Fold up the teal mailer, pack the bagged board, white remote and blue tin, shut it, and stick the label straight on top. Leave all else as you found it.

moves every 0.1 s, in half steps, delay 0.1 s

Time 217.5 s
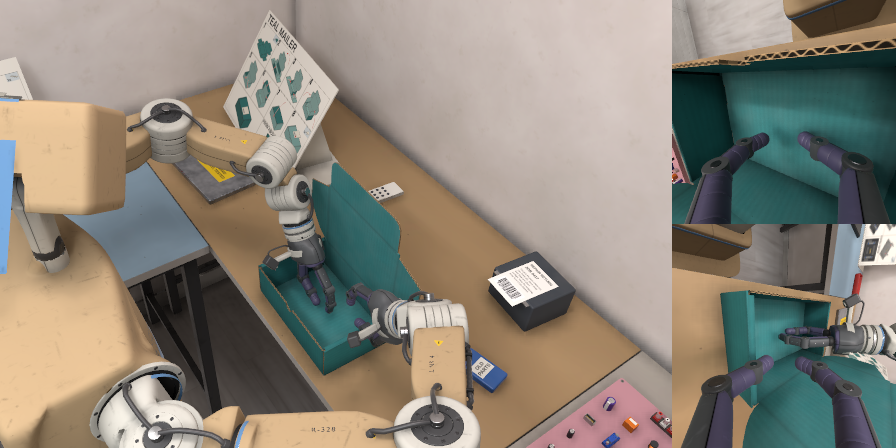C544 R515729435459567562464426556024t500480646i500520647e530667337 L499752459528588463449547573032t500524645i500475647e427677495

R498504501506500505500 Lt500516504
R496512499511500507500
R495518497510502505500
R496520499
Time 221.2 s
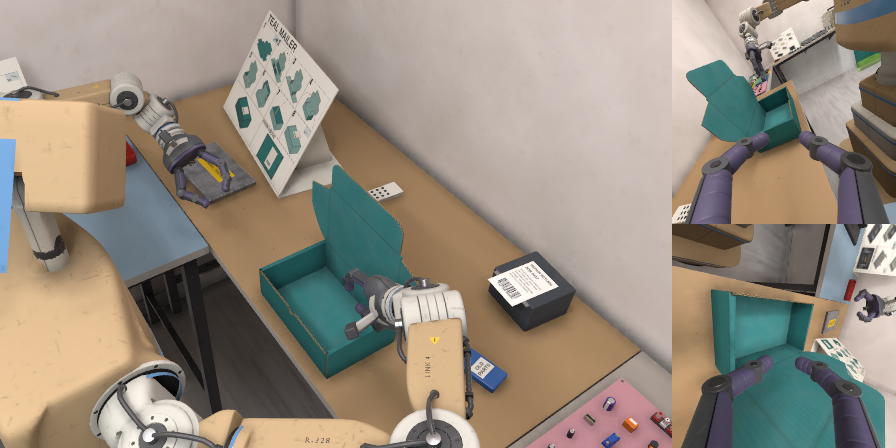C544 R514715431463566565455426549025t500479646i500520647e529662329 L441716501563529427424541450034t500526646i500475647e348686518

L454486514490492507500
L482492501
hold
L499496496500500500500
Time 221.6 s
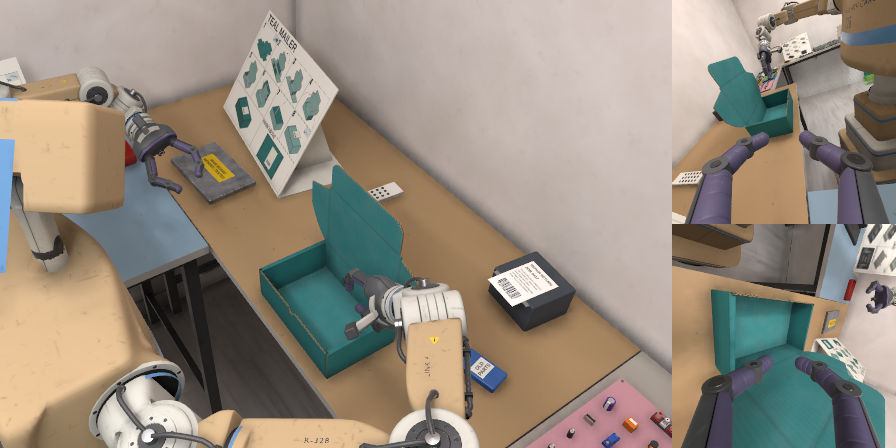C544 R514716431463566565455426549025t500479646i500520647e529662329 L430714506567526430426532441034t500526646i500475647e338682514

R499498496
hold
L501498496
hold
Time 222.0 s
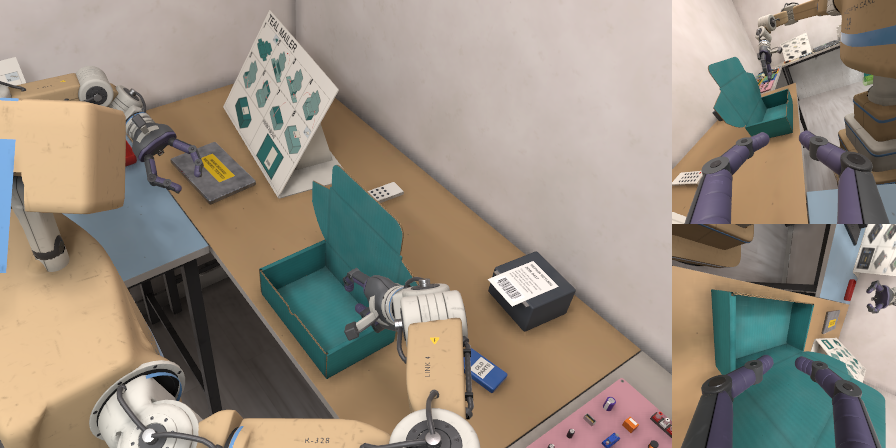C544 R514716431463566565454426549025t500479646i500520647e529662329 L430713506567526430426532441034t500526646i500475647e338682514

L501498496
R501498496 L502498493
hold
R501498496 L503498495
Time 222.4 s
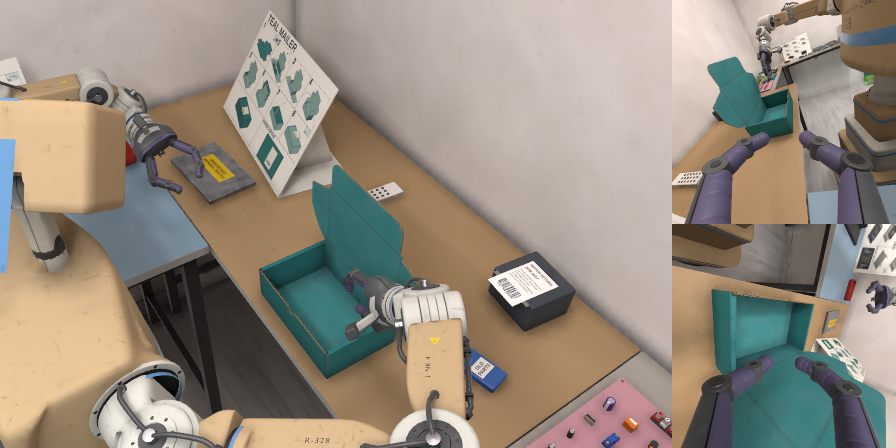C544 R514716431463566565455426549025t500479646i500520647e529662329 L430714506567526430426532441034t500526646i500475647e338682514

hold
hold
hold
B503502493
B508506478
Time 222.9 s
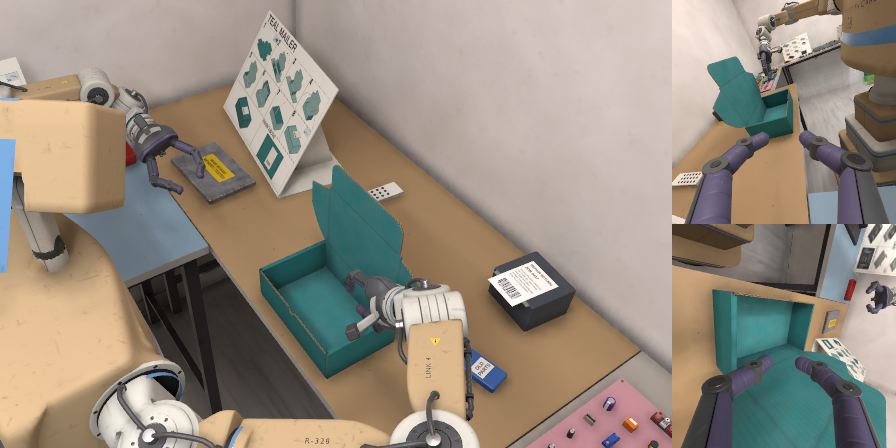C544 R514716431463566565455426549025t500479646i500520647e529662329 L431714506567526430426532441034t500526646i500475647e338682514

B513511461
B518515448
B523517438
B525519431
